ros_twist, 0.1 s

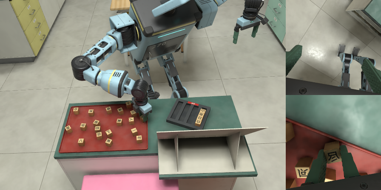R 469 -324 33, -1 0 -100, 98 21 -1, 25. L 413 312 282, 0 0 -100, 0 -100 0, 110. Base. Camera 1286 -592 1056, -67 23 -71, 40 91 -8

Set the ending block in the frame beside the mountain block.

right_twist: {linear: {x: 0.000, y: 0.001, z: 0.045}, angular: {x: 0.00, y: 0.00, z: 0.00}}
right_gripper: {position: 0.000}
left_twist: {linear: {x: 0.000, y: 0.000, z: 0.000}, angular: {x: 0.00, y: 0.00, z: 0.00}}
left_gripper: {position: 0.110}
cmd_vel: {linear: {x: 0.000, y: 0.000}, angular: {z: 0.00}}
